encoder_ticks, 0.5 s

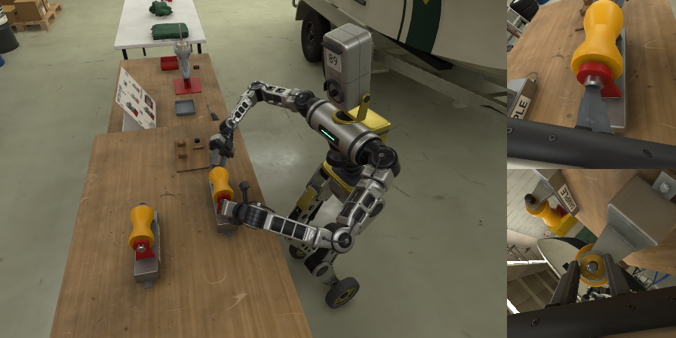R joints 53 75 -65 115 -53 16 70, 494 -184 117, 61 75 -27, -55 15 -82, 34. L joints 56 20 -34 76 -91 79 -85, 553 27 116, 9 -84 -53, -83 23 -50, 0. Torso joints 352. Base. Camera 845 754 961, -36 -66 -65, -88 48 1
2653,2896,1313,3355,1445,2226,2841,34,2690,2278,1664,2915,1015,2948,1079,0,352,0,0,2048

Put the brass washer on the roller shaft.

2678,2884,1287,3355,1408,2217,2880,0,2690,2274,1662,2915,1016,2947,1080,0,352,0,0,2048
